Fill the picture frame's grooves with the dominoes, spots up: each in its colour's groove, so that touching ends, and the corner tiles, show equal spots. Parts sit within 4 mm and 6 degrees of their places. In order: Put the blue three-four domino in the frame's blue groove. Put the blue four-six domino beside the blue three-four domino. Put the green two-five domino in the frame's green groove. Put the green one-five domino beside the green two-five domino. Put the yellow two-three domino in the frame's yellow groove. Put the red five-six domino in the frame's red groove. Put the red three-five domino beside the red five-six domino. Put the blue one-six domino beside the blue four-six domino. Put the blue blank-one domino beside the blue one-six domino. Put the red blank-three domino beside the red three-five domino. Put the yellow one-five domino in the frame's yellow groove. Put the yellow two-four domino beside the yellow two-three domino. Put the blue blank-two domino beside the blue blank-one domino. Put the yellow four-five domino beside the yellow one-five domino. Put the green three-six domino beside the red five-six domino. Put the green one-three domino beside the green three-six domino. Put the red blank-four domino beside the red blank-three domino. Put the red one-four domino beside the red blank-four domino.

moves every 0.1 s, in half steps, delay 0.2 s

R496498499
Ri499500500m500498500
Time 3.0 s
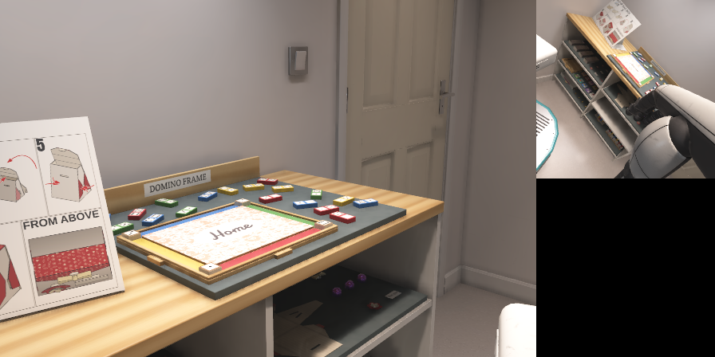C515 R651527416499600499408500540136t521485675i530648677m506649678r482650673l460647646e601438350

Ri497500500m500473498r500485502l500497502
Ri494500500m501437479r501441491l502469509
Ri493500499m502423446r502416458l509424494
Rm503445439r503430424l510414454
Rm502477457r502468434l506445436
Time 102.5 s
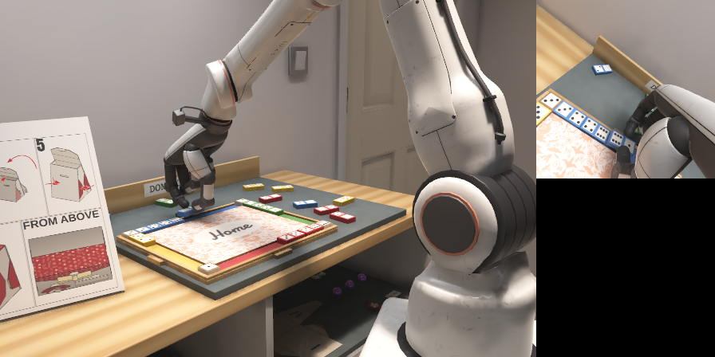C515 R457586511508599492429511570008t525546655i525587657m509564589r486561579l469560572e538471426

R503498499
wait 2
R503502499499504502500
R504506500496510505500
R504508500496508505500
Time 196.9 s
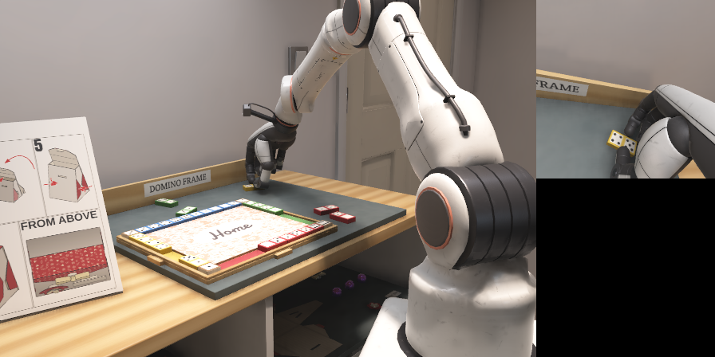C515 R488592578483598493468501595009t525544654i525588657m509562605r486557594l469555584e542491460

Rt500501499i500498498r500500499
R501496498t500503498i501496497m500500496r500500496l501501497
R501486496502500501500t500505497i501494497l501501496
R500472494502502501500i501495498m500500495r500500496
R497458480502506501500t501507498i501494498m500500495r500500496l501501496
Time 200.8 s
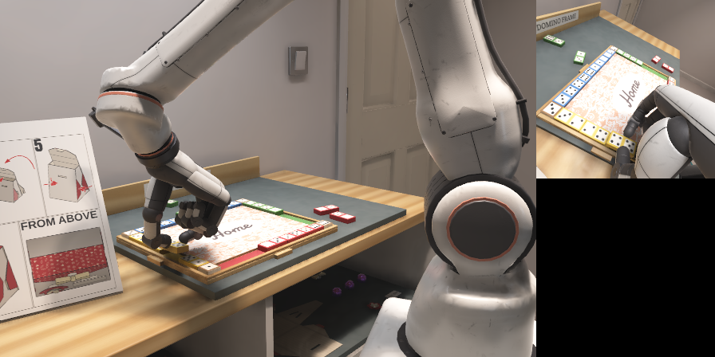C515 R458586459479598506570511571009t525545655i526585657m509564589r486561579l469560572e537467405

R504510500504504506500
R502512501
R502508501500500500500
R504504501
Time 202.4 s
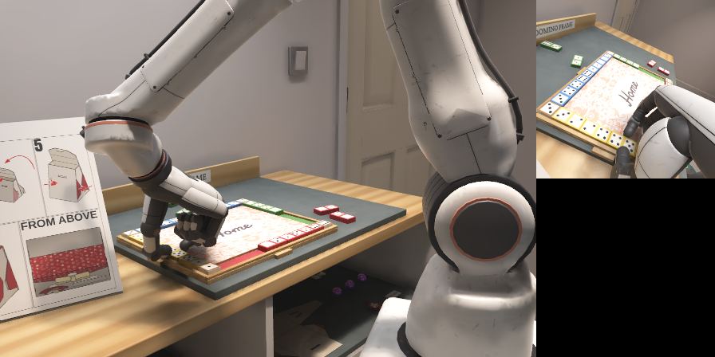C515 R458589460484597516572500570009t525544655i526585657m509564589r486561579l469560572e531468405

R504500500
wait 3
R502502501t500504498i500497499
Rt499500500i500499500
R502492501t500499500i500501500
R503480503t500498500i500502500
R503468520t501497500i500503500
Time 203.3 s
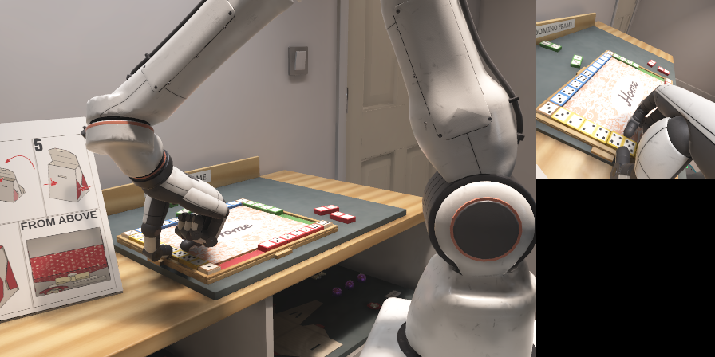C515 R458590460484597516572500570009t525544655i525585657m509564589r486561579l469560572e531468405

R506464543t500495500i499508500m500498507r500499502l500499502
R508474571t500497500i499506500m500497510r500497509l501497508
R511486598m500499512r500498506l501498505
R511496615500498500500t499500500m500500509r500498509l501498508
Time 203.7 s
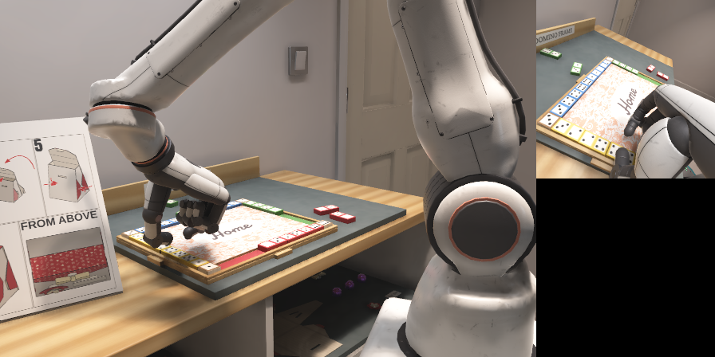C515 R459584464484597516572501570014t525541655i525589657m509563590r486561580l469559572e534468405

R509498625502496501500m500501506r500498507l501499506
R504498627503496499500
R497498629503496499500m500500502
R487498627503494499500r500500501l500500501
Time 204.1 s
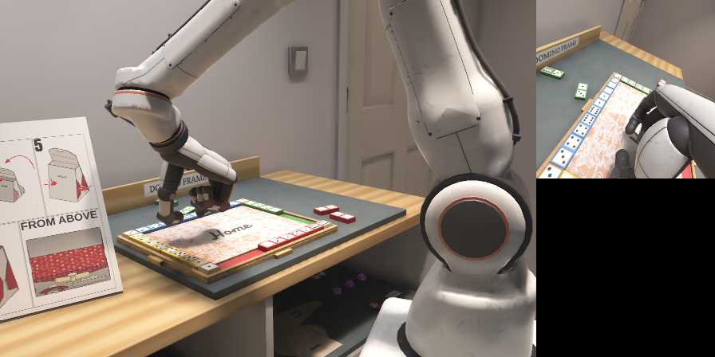C515 R460582488484598514570502571017t524539655i524593657m509562603r486558591l470556582e532469412

R477500626503492499500
R461500622503490499500
R449500615504488501500
R436504604504486501500
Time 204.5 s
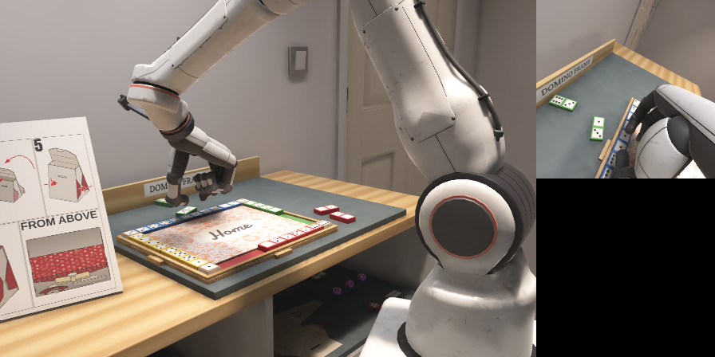C515 R457583516485598512567501574017t524539655i524593657m509562605r486557593l470556584e524475425

R433510588503486499500
R441520566503486499500
R455526547504490501500
R474524524503494503500
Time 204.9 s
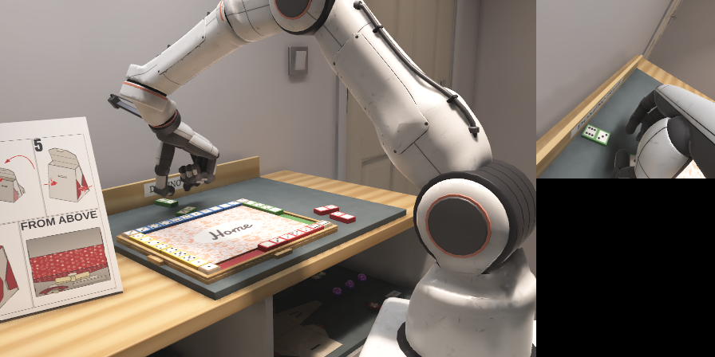C515 R445584538485598510560501580016t524539655i524593657m509561605r486557593l470556584e513488439

R489518507
R496508499
hold
hold
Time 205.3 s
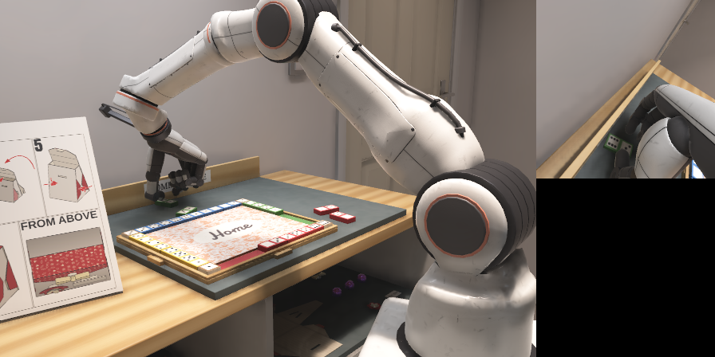C515 R438589545485598509556501583016t524539655i524593657m509561605r486557593l470556584e509495444

hold
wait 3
R501496498
hold
hold
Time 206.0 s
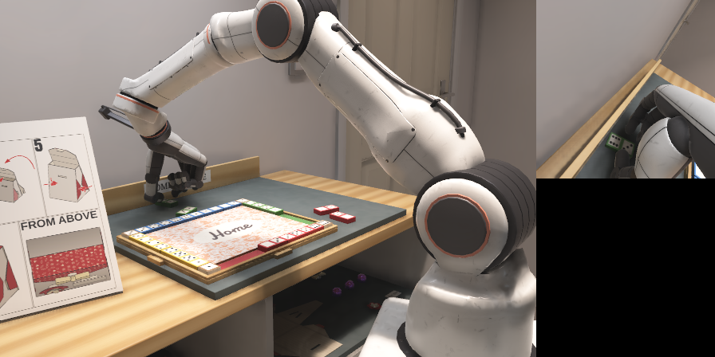C515 R438590545484598510555500583016t524539655i524593657m509561605r486557593l470556584e509495444

R501498498
hold
R501502498t500505500i500494500
R501510498501500498500
R501512498i501494500
R501508498t501502500i501494500
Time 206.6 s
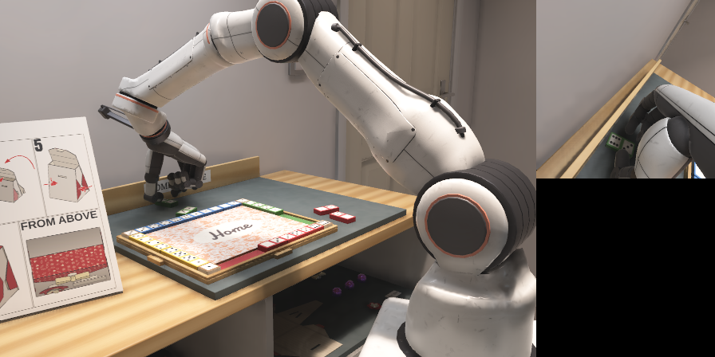C515 R438590545484598510555500583015t524540655i524592657m509561605r486557593l470556584e509495444

R503500499i501494500
Rt500502500i500498500
Rt500501498i500498498
Rt500503497i500497497m500500497r500501497l501500498
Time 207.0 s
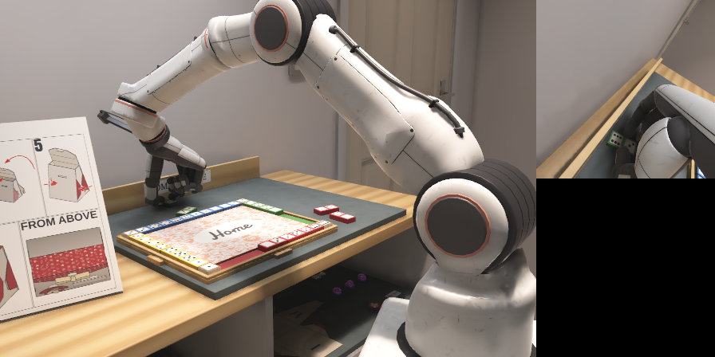C515 R438592545485598510555500583008t524544655i525585658m509561605r486557593l470556584e508496444

Rt501505497i501494497m500499495r500500496l501501496
Rr500500496
R503492499t501507498i501494498m500500495r500500496l501501496
R503480499m500500495r499500496l501501497
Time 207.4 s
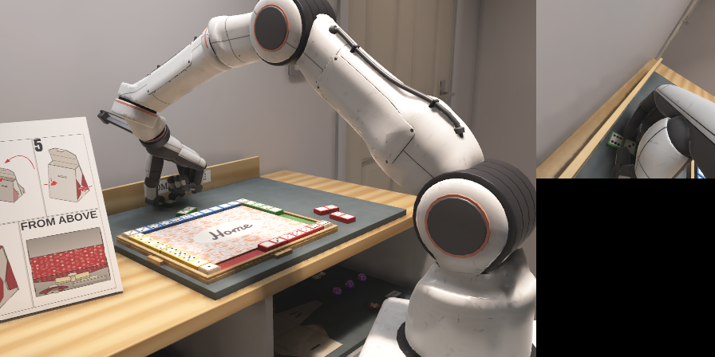C515 R438592545485598510555500583008t524543654i525585656m509561602r486557591l470556582e508496444

R508468496499494502500r499500496l500501497
R516458491499484502500i501493497m500500496r500501496l500500497
R531456486499470502500m500500496r500501496l500500497
R544466478500456500500m500500496r500501496l500501497
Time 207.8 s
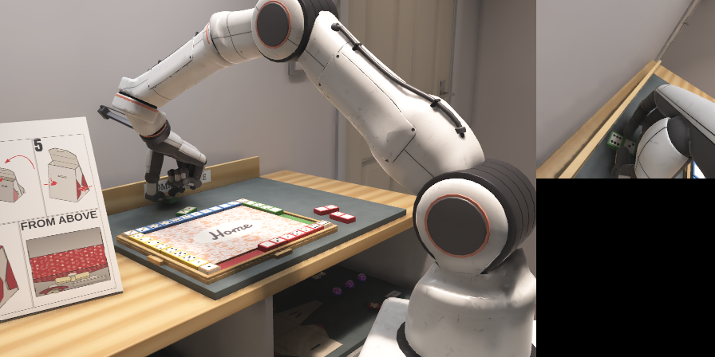C515 R438589545484598510554500584008t525544655i525585657m509561596r486557586l470558578e509494443

R557480474500446500500m500501497l500501497
R561490469497438501500m500501497r499502498
R557496472497442501500
R550498476497450501500m500502498r500502499l500501499
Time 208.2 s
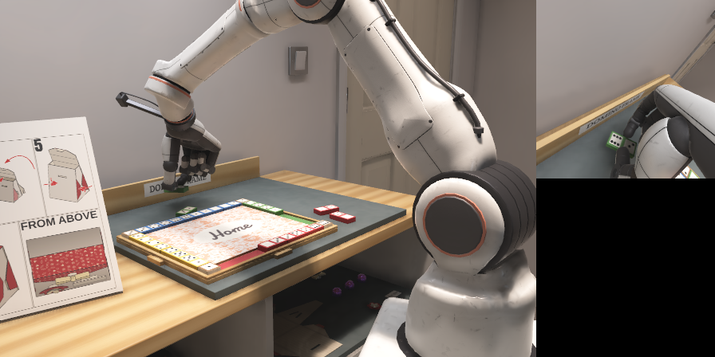C515 R447582541482598504525500597008t525544655i525585657m509561592r486558581l469559574e523481436

R544498480497456501500r500502498
R536496483497462501500
R533498485497466501500
R531498486498470499500
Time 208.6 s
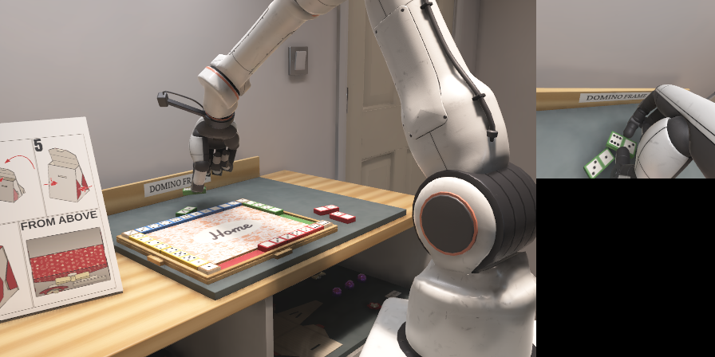C515 R457582535482598495486502599009t525544655i525585657m509564589r486560580l469560573e535473432

R531498486498470499500
R529498485498468499500
R530500483497468501500
R532498482497466501500
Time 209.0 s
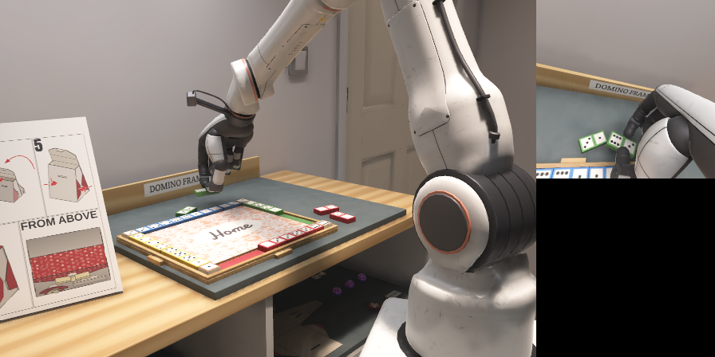C515 R464582531485598490462503592009t525544655i525585657m509564589r486561579l469560572e541472430

R535498481498462499500
R536498479498460499500
R541498477496454499500
R546498472496446499500
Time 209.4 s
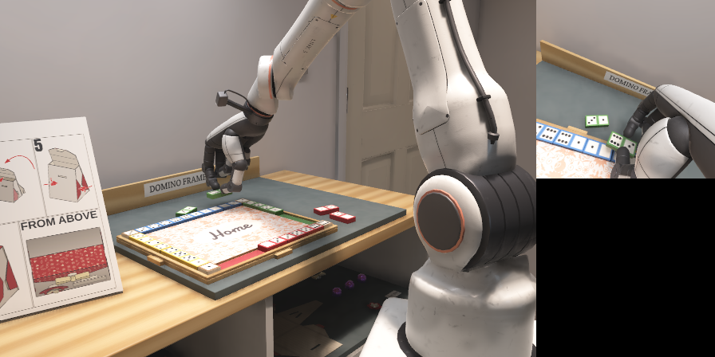C515 R471582528488598486439504579009t525544655i525585657m509564589r486561579l469560572e544471431

R552500468496438499500
R557500466494432498500
R565498462495426496500
R568500459495422496500
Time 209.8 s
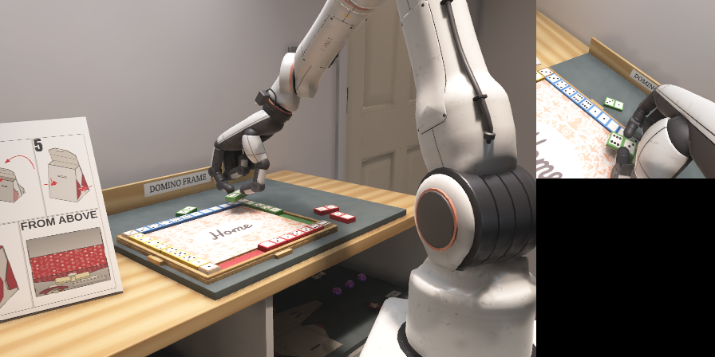C515 R481581522496598483413505549009t525544655i525585657m509564589r486561579l469560572e547472434

R572500454496418494500
R572500454496418494500
R572500454496418494500
R571502454495422492500
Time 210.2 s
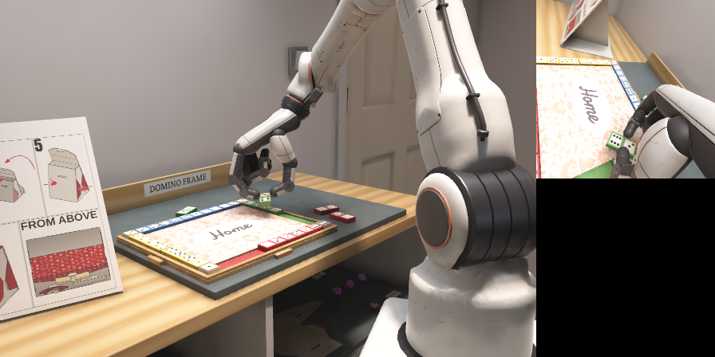C515 R497581513508598484401507493009t525544655i525585657m509564589r486561579l469560572e549474440

R558506460495436492500
R543514471496452494500
R528520481496470494500
R514518490496486494500
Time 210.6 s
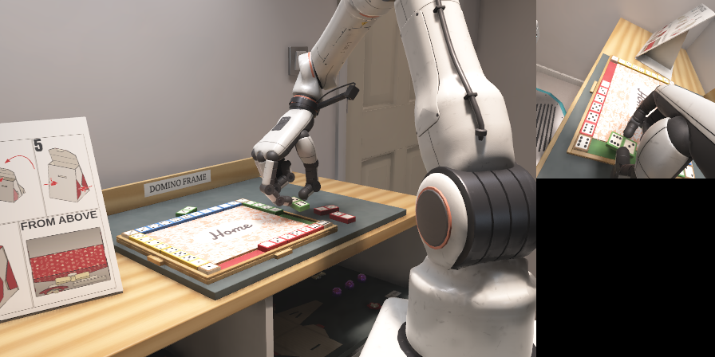C515 R512582505517598492420510441009t525544655i525585657m509564589r486561579l469560572e549475442

R506512496
R503506499499498497500
R501500498
hold
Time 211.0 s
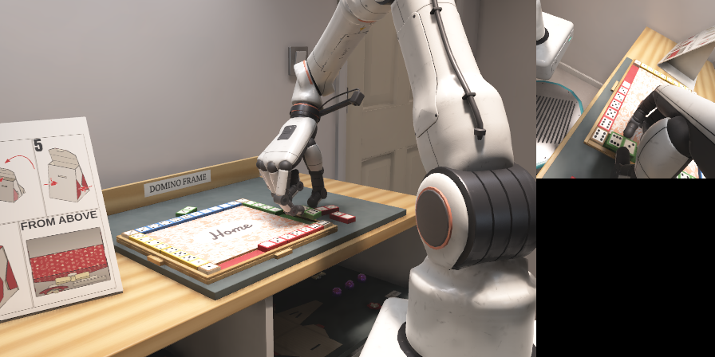C515 R516585503520598494430510430009t525544655i525585657m509564589r486561579l469560572e548476443

hold
R499502497494502493500
R499508497489502490500
R498512499492502493500
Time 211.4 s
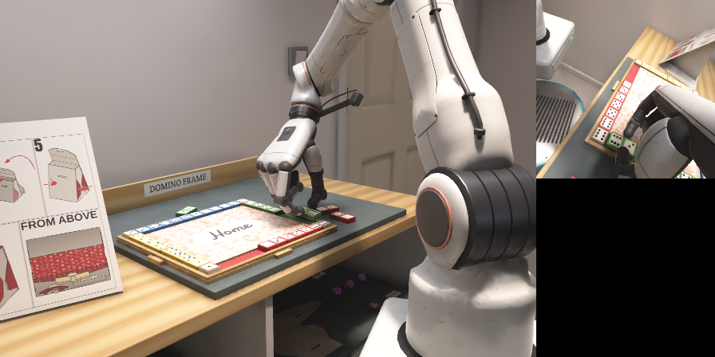C515 R516586503521598494430511429009t525544655i525585657m509564589r486561579l469560572e548477443

R499510497
R500506496
R500504496
R500502496
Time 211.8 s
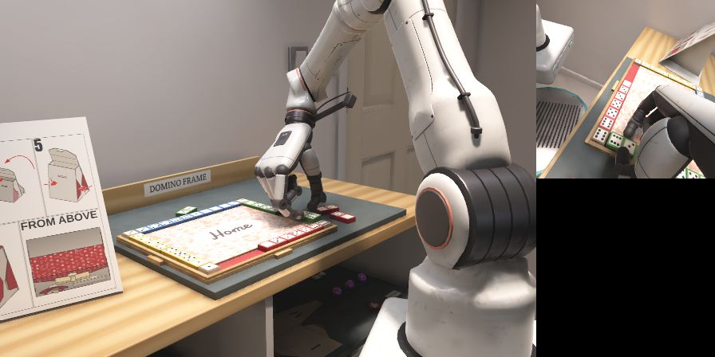C515 R516588502526596488430510429009t525544655i525585657m509564589r486561579l469560572e546479447

R500502496499500502500
R501502496496500505500
R503502499493500508500
R504502500492500510500
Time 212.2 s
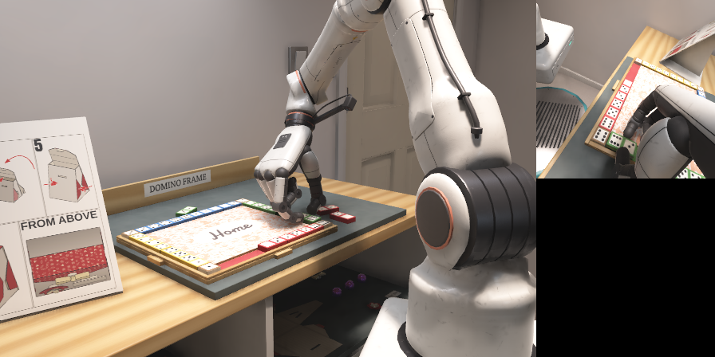C515 R516589502525596488430510429009t525543655i525584657m509564589r486561579l469560572e546479447

R504500500492500510500
R504500500493500506500
Rt499508497
hold
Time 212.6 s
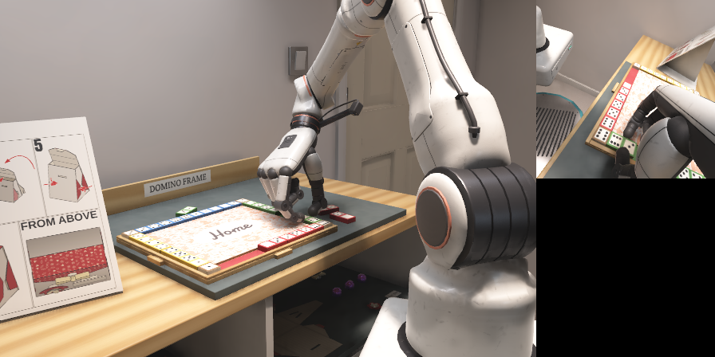C515 R516589502519597483429501429009t524543655i525584657m509564589r486561579l469560572e547481450

hold
R501500498t501504499i501497499
Rt501500500i500499500
R499490497t501499500i500501500
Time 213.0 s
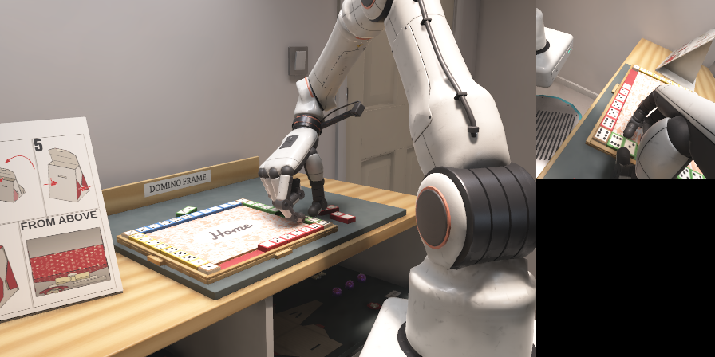C515 R516589502518597481429499429009t523543655i525584657m509564589r486561579l469560572e547482451

R496480499500502500500t501498500i500502500
R483470506504506501500t500497500i499503500
R462468516506512500500t500494500i499509500m500498507r500499502l500500503
R435476525510522502500t500497499i499507499m500497510r500497509l501497507
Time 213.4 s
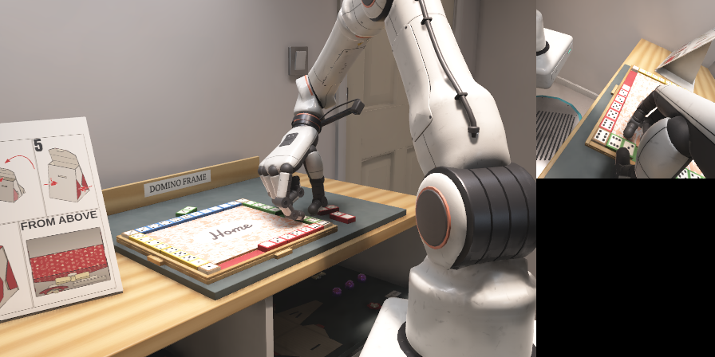C515 R516588502518597481429500430011t524543655i525585657m509564589r486561579l469560572e547481451

R412486536512530502500t500499499m500499512r500498507l502495507
R396492545516536504500t500501500m500500509r500499504l501497507
R388498548518538503500t500501500m500501506r500498505l500501504
R386498547521538501500l500501504
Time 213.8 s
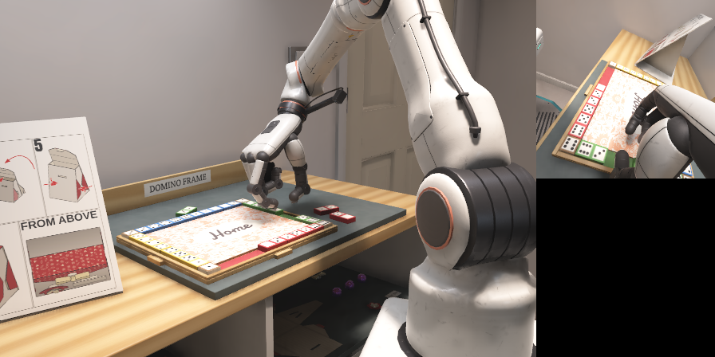C515 R502583508515598485419503441017t524538654i524593656m509561599r486558586l469556578e545481449

R384498549521538501500t500501500m500500502r500498504
R389498546521536501500r500500503
R397500543519534501500l501499501
R415508534516528502500r500501502
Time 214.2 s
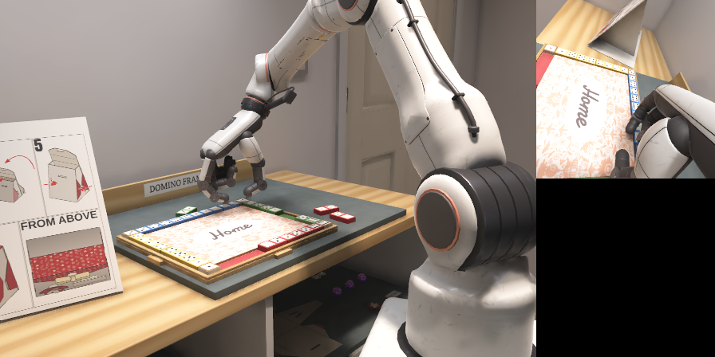C515 R477583519514599493406511467017t524539654i524593656m509562605r486556591l469556583e538483450

R442514523514518503500
R470516512509510503500
R490512505
R500508500
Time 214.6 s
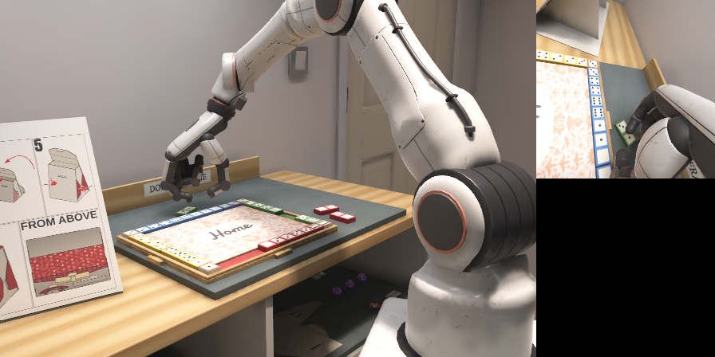C515 R458585527515599499402515488016t524540655i524593656m509561605r486557594l470555585e530487451

hold
hold
hold
R501506498500500500500
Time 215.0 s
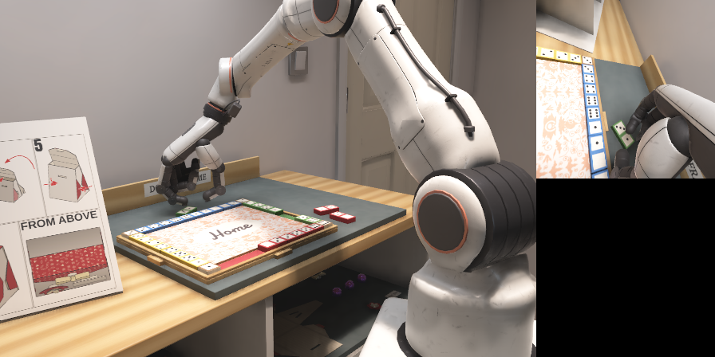C515 R457587528514599501401514490016t524540655i524593656m509561605r486557594l470555585e530487451

R503512499
R503514499
R503510499
R501506498
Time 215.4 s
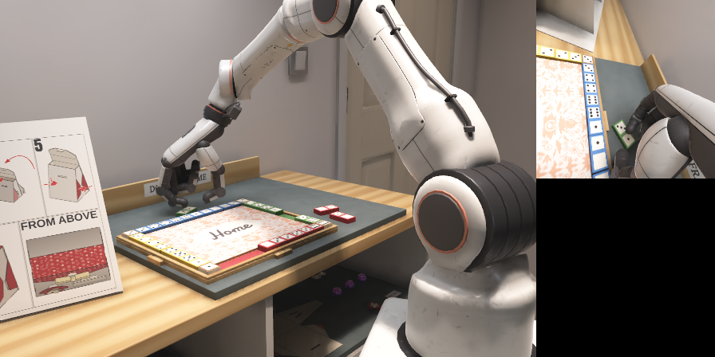C515 R457589528514599501401514490016t524540655i524593656m509561605r486557594l470555585e530487451

R500504500
R502502507
R503502514i500501501
R502502518
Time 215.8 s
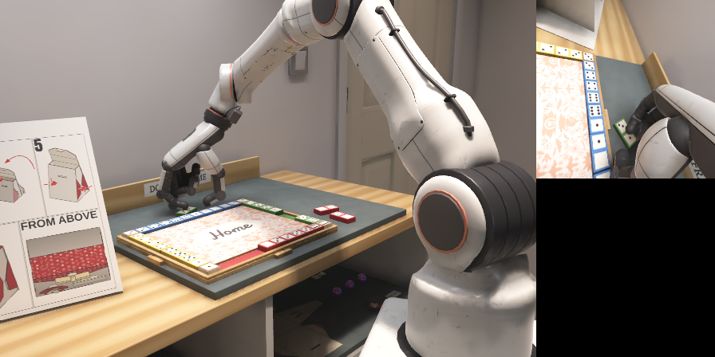C515 R457590528514599501401514490016t524540655i524593656m509561605r486557594l470555585e530488452

R502500518501500498500
R502496511i499502502
R503492503
R502486501
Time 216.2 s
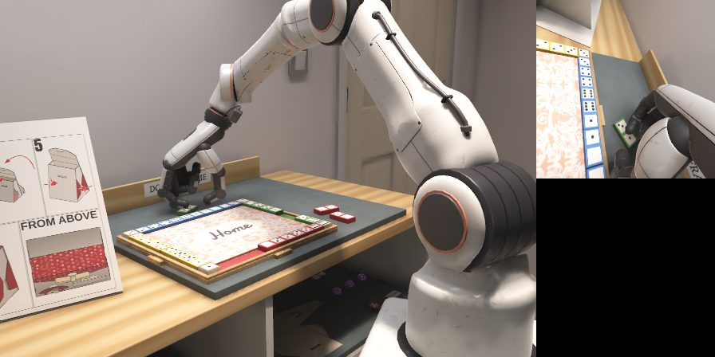C515 R457590532514599501401514490016t524540655i525592656m509561605r486557594l470555585e529490454

R501482498502504501500
R496478499500514504500i500500499
R492476497501526509500i500499499
R488482498501542513500
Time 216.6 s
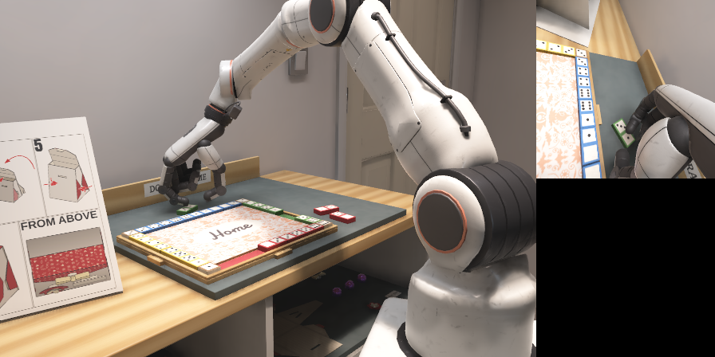C515 R457588532514599501401514491016t524540655i524594658m509562605r486557594l470555585e529490454

R484492496503552516500
R486506497503548514500
R491516497505538510500
R495518496504522506500
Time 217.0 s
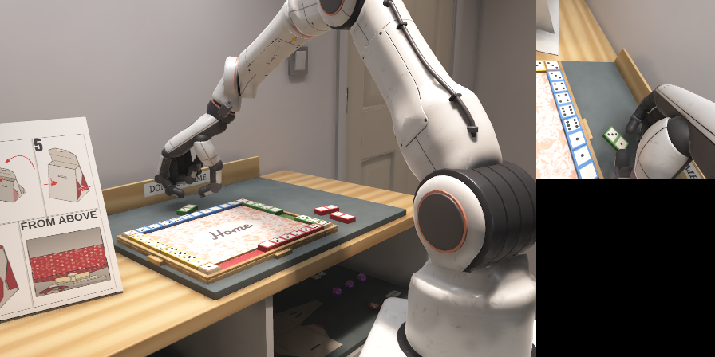C515 R454585532505600498402506520016t524540655i524594657m509562605r486557594l470555585e532483447

R497514497
R499506497502502501500
hold
hold
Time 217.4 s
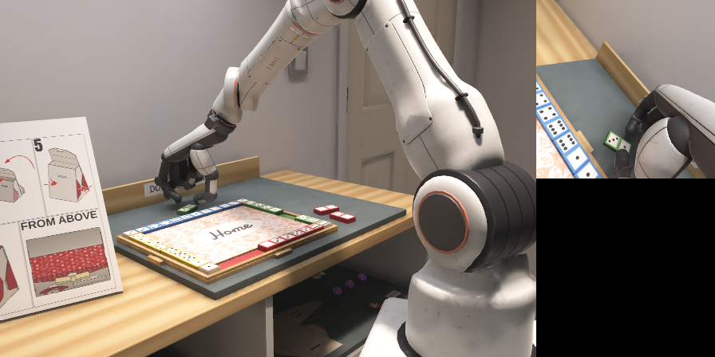C515 R452589532500600500407501538016t524540655i524594657m509562605r486557594l470555585e533481444

R503498499
R503500499t500502500i500497500
R501508496t500505500i501495500
R500514496498500499500i501495500
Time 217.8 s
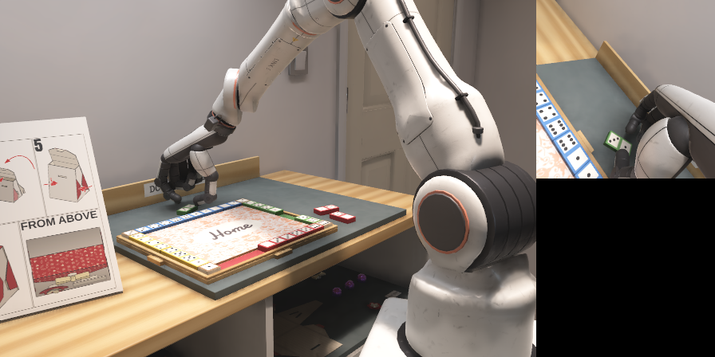C515 R452589532500600500408500538016t524540655i524594657m509562605r486557594l470555585e533481444

R500512496i501495500
Rt500502500i500495500
Rt500502500i500495500
Rt500503500i500498500
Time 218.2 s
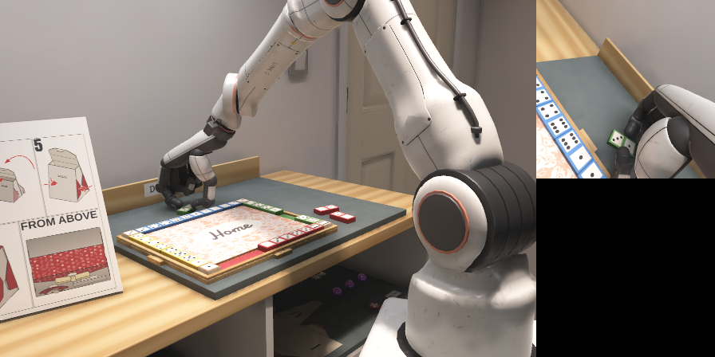C515 R451592532501600499408501538008t524545655i525588657m509562605r486557594l470555585e532482445

R503498499t500500499i500498499
Rt501502498i501496497m500500497r500501497l500501497
Rt500504497i501494496m500499495r500500496l501500496
R501496498i501495497r500500496l501501496
R501486498502500501500t500507497i501494498m500500495r500500496l501501496
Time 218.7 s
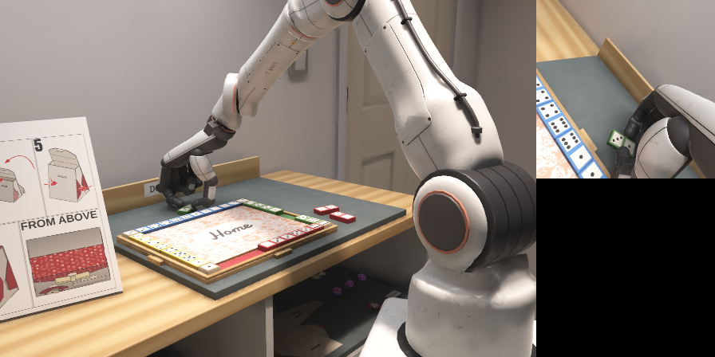C515 R452592532501600499408501538008t524544655i525586657m509561605r486557593l470556584e532482445

R503474497m500500495r500500496
R515462493500492500500r500501496l500501497
R529458490500482500500m500500496r500501496l500501497
R551466483499470497500m500500496r499501496l500501497
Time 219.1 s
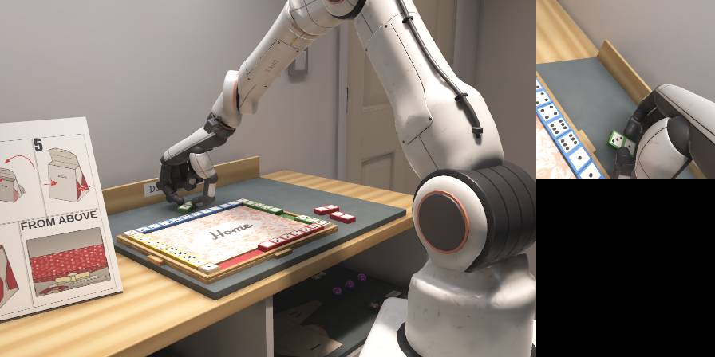C515 R452589531500600500408501538008t524544655i525585657m509561598r486557587l470557579e533481444

R574478472500456496500
R594490465498442493500t501507498m500501496r499501497l500501497
R607494459498432493500
R614498457496428492500
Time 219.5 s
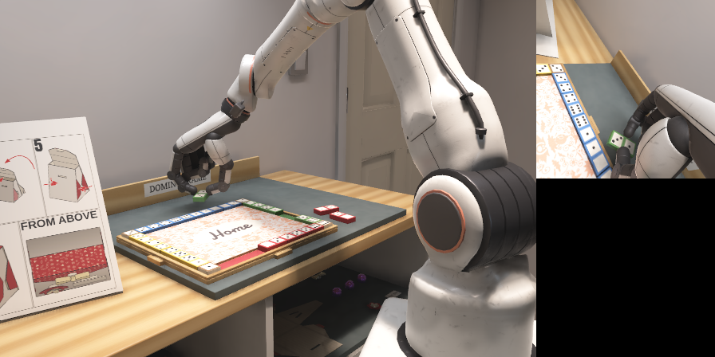C515 R462583528502600501402502517008t524544654i525585657m509561593r486558583l469558575e538478442

R617500454497428490500m500502498r500502498
R615500455497430490500
R605500458499434491500
R582508469499450491500
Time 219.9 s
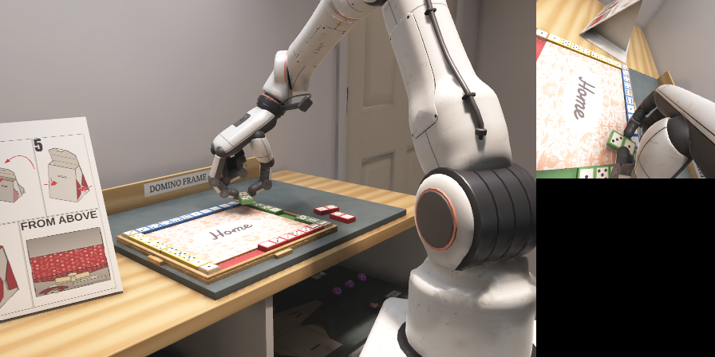C515 R486582519505600504406506465008t524544655i525585657m509563590r486559581l469559573e545476442

R560514475497464490500
R535518485496478492500
R513516494
R503508497
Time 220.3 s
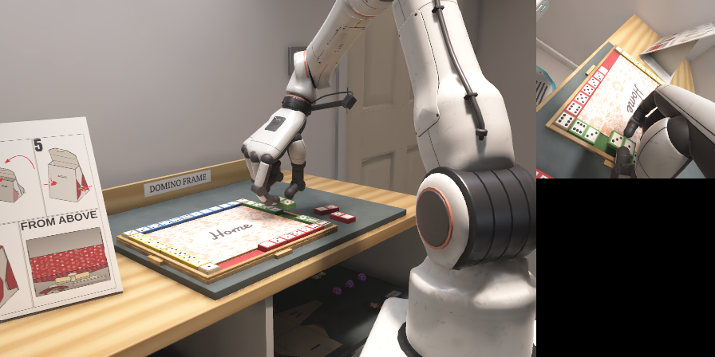C515 R505583512506599508427510432009t524544655i525585657m509564589r486560580l469559573e548475442

hold
hold
R499504497498504495500
R499508497497506490500
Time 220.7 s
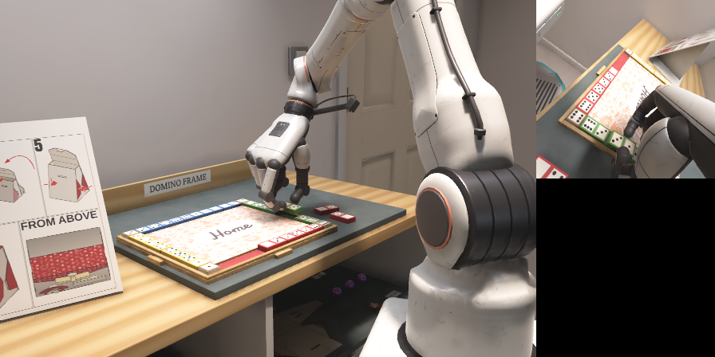C515 R507585512507599507430511430009t524544655i525585657m509564589r486560580l469559573e548476443

R499510497498504493500
R499510497
R499508497
R499504497
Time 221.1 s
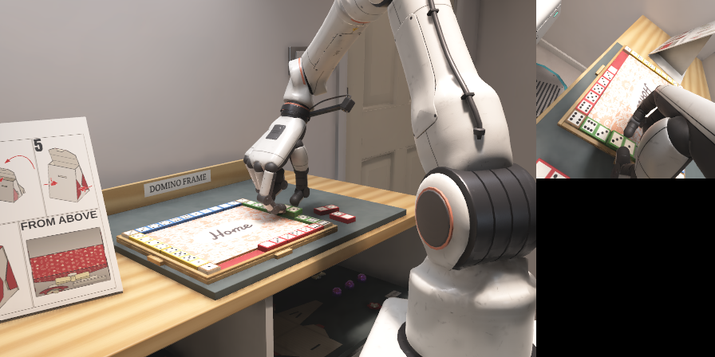C515 R507587511512599506428513431009t524544655i525585657m509564589r486560580l469559573e547477444

R500502496
R500502496499500502500
R501502498496500505500
R502502501493500508500
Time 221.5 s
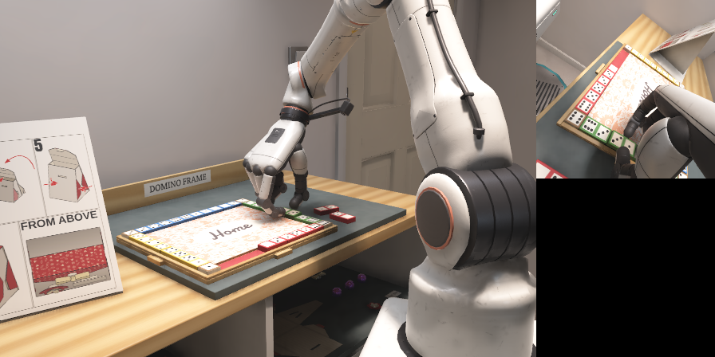C515 R506589511512599505428513432009t524544655i525585657m509564589r486560580l469559573e546477444

R504502501492500510500
R504500501492500510500
R502500501493500506500
hold
